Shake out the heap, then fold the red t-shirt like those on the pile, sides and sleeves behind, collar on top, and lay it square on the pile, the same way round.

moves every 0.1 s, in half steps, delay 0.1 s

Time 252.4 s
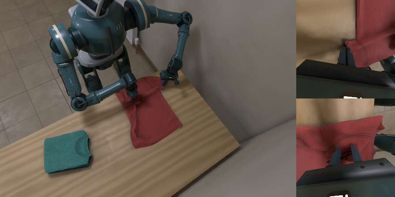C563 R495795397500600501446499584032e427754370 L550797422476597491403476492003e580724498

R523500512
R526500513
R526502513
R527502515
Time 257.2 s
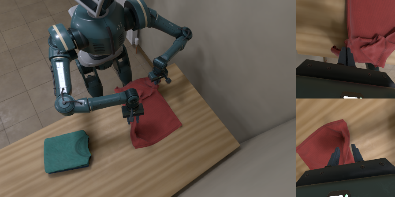C563 R499768342505595470401500483036e423713347 L535776412501600501409502459003e579732473

R499500482497492499500 L490496494503494496500
R499502487497494499500 L489498492503494496500e500494475
R498502485497492499500 L485498490503494494500e499492466
R497502479497490499500 L481498487504492491500e494496457
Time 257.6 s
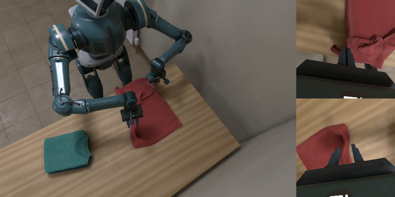C563 R498769339507595469403500478036e421713347 L533775411504600503410505456003e578732468

R499504473497488499500 L476498486505488488500e491494448
R498506471497488499500 L474496482505488488500e489488440
R499506473496486497500 L474496482507488487500e485486437
R498506476496486497500 L475498484507486487500e483482438
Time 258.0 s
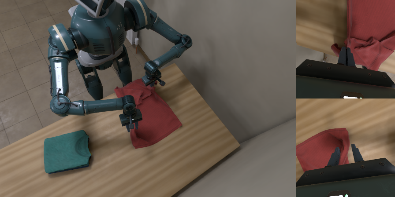C563 R498770333510594468405499468036e418713346 L528775408513599507415515449003e576731457

R499506478497486499500 L473500485506486485500e482480439
R500506479497488499500 L475500484504488486500e478480441
R500508484499490498500 L475502484504488486500e477478442
R500508484499492498500 L475506484504488486500e473478444
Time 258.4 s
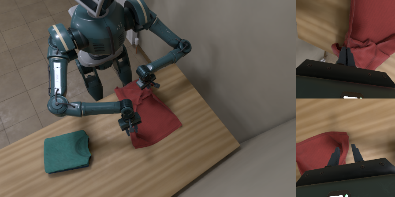C563 R498771328514593467409499459036e415713346 L523775404522597513423526441003e572727443

R500508484499494498500 L474512482504488486500e470480446
R499510487499494498500 L475516484504488486500e466484448
R499510489500494500500 L476518486504490486500e468482451
R500510488498494501500 L477518488504490486500e464480452
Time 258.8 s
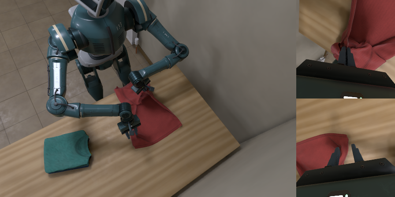C563 R497773325517593467411500454036e414714346 L517778401531593518432535436003e565723432

R501510490 L479518487504490486500e464480456
R501510493499496498500 L481520487502490487500e463482459
R501510493 L482522489502490487500e463486463
R499508494500498500500 L482524489503490489500e462486466
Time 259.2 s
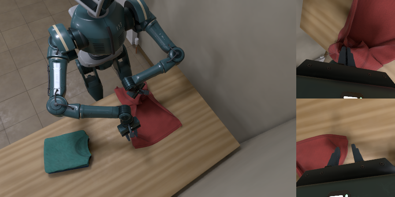C563 R497775323518593467413500452036e414715346 L513782398539589523441544432003e557718422

R502508495 L482526489501492490500e461484467
R500510496 L483526491501492490500e463488471
R501510497500498500500 L487524493501494490500e466494476
R501508497 L490522494500494491500e469498481
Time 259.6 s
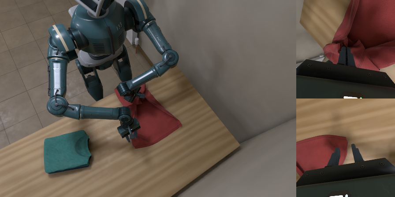C563 R497777322518593467413500451036e414715346 L509788397545585527449549429003e549716415

L494518497499496494500e476498486
R499504498 L495514498500496496500e482496489
hold
hold
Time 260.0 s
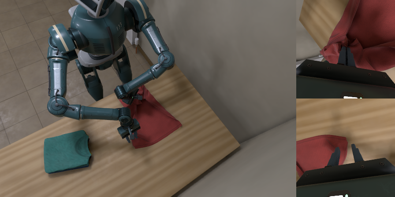C563 R498778321518593467413500450036e414716346 L508791396548583528454551428003e543715412

L500500500
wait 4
L499500498
L496500497502500499500
L494500497
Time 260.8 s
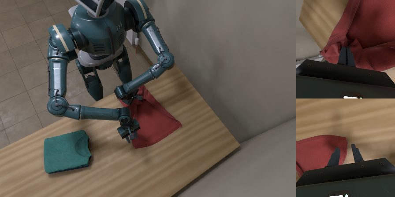C563 R497778321518593467413500450036e414716346 L508791395548583528454551428003e543715412

L493502495501498497500
L492502493
L490502494501498497500
L489500492
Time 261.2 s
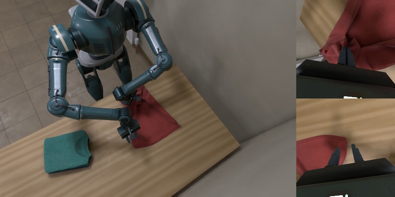C563 R497778321518593467413500450036e414716346 L506791394549582529455553428003e541716411

L489500492498500497500
L491500492498498497500
L492502493
L494500497
